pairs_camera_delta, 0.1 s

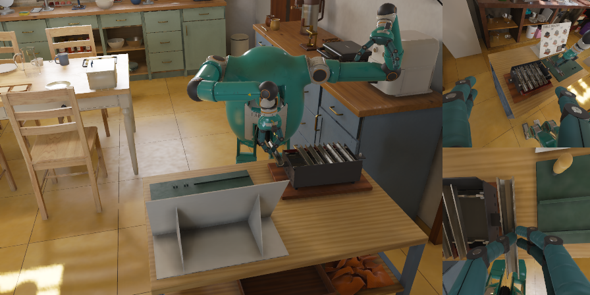R 192 6 1516, 10 89 45, -98 17 -11, 0, tips 0 -8 145, 12 7 146, -12 7 146. L 612 -340 1551, -29 92 -27, -95 -24 21, 126, tips 0 75 145, 12 -74 147, -12 -74 147. Base. Camera 940, -3 -86 -51

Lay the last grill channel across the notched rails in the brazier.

R: position x=+47 y=-7 z=+6 rotation rx=-1.1 ry=+0.9 rz=+0.6 thumb thumb_x=+0 thumb_y=+19 thumb_z=-11 index index_x=+0 index_y=-14 index_z=-7 middle middle_x=+0 middle_y=-15 middle_z=-7 | L: position x=+0 y=+0 z=+0 | base forward=+0 left=+0 turn_left=+0.0
